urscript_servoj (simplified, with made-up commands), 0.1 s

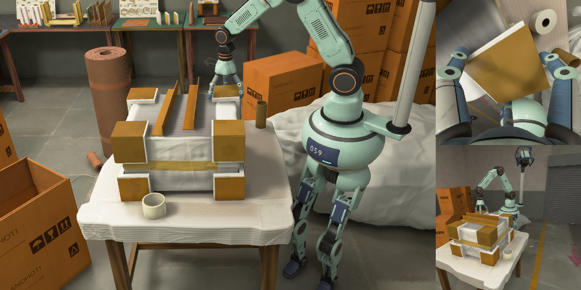R joints 68 27 104 6 48 122, 178 -450 152, -1 1 -100, -97 24 1, 129, tips 0 -79 148, 55 32 149, -65 37 146. Torso joints 313. Base. Camera 1307 652 884, -59 -60 -54, -71 70 -1
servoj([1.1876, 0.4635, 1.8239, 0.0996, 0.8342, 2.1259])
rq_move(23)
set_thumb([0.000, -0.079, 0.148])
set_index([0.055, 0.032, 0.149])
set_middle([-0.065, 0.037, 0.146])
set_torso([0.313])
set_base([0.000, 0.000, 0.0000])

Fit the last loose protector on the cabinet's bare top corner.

servoj([1.1789, 0.4825, 1.8191, 0.1077, 0.8152, 2.1272])
rq_move(51)
set_thumb([0.001, -0.063, 0.151])
set_index([0.049, 0.020, 0.150])
set_middle([-0.053, 0.021, 0.149])
set_base([0.000, 0.000, 0.0004])
